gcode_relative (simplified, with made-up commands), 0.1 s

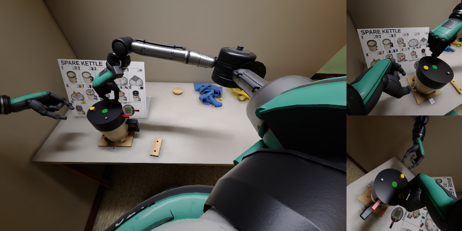R 534 -29 210, 0 0 -100, 37 93 0, 6, tips 16 31 124, 16 59 126, 7 45 62, -10 43 56, -22 42 51. L 573 140 191, -37 -53 -77, -82 57 -1, 20, tips 15 -22 125, 15 -71 125, 6 -43 74, -10 -40 66, -21 -39 60. Base. Head -32 48. Camera 91 -42 566, 52 -35 -78, -53 -85 3

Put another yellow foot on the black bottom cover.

T1 G91 G1 X0.6 Y-0.2 Z-0.6 A0.0 B0.0 C0.0 S0.0
T2 G91 G1 X0.0 Y0.0 Z0.0 A0.0 B0.0 C0.0 S19.8
